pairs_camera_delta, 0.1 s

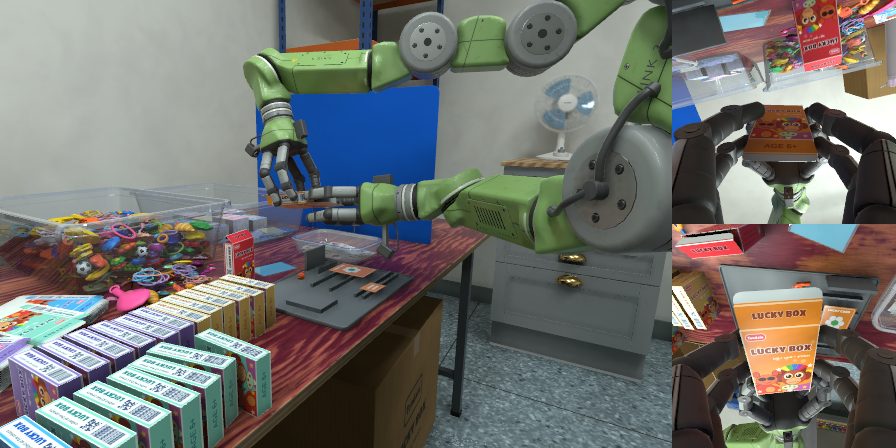R -74 -50 764, 24 96 -12, 48 -1 88, 58, tips 18 -37 147, 18 37 146, -18 36 147, -18 -38 147. L -26 -27 735, -88 4 48, -48 -9 -87, 38, tips 19 29 146, 18 -25 145, -18 -37 147, -18 37 147. Base. Camera 269, 1 -98 -20

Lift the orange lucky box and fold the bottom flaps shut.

R: position x=+0 y=+0 z=+0 rotation rx=+0.1 ry=+0.0 rz=+0.0 grip=-15 thumb thumb_x=+0 thumb_y=+2 thumb_z=+0 index index_x=+0 index_y=-5 index_z=+0 middle middle_x=+0 middle_y=-2 middle_z=+0 ring ring_x=+0 ring_y=+5 ring_z=+0 | L: position x=+0 y=+0 z=+0 rotation rx=-0.1 ry=+0.0 rz=+0.0 grip=+15 thumb thumb_x=+0 thumb_y=+6 thumb_z=+1 index index_x=+0 index_y=-9 index_z=+2 middle middle_x=+0 middle_y=+3 middle_z=+0 ring ring_x=+0 ring_y=-3 ring_z=+0 | base forward=+0 left=+0 turn_left=+0.0
